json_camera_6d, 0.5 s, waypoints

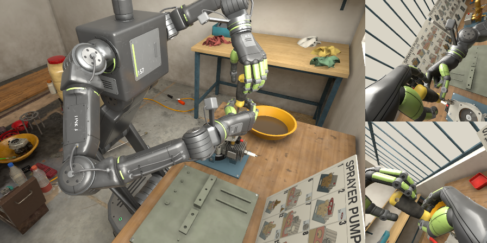R 174 -57 704, 17 -57 80, 99 13 -11, 20, tips 15 29 124, 23 64 125, 6 65 125, -10 43 56, -22 42 51. L 167 -109 674, 2 80 60, -35 -56 75, 56, tips 15 -11 124, 21 -82 125, 4 -82 125, -13 -83 122, -28 -85 109. Base. Camera 1476, -2 -80 -60
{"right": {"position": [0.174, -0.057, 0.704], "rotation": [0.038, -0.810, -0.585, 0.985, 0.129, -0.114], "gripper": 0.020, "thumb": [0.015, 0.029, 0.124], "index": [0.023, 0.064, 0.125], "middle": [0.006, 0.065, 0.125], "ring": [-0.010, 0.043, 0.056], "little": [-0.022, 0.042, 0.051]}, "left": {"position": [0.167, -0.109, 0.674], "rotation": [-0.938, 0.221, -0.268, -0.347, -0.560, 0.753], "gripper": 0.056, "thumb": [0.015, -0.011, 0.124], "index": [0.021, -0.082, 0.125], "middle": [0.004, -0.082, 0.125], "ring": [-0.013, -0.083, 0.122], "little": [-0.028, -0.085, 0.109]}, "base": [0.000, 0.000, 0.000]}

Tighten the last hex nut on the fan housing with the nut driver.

{"right": {"position": [0.176, -0.057, 0.704], "rotation": [0.038, -0.810, -0.585, 0.985, 0.129, -0.115], "gripper": 0.005, "thumb": [0.019, 0.057, 0.114], "index": [0.021, 0.049, 0.120], "middle": [0.006, 0.052, 0.119], "ring": [-0.010, 0.042, 0.056], "little": [-0.021, 0.042, 0.051]}, "left": {"position": [0.167, -0.109, 0.674], "rotation": [-0.938, 0.221, -0.268, -0.347, -0.560, 0.752], "gripper": 0.056, "thumb": [0.015, -0.011, 0.124], "index": [0.021, -0.082, 0.125], "middle": [0.004, -0.082, 0.125], "ring": [-0.012, -0.083, 0.121], "little": [-0.027, -0.085, 0.109]}, "base": [0.000, 0.000, 0.000]}
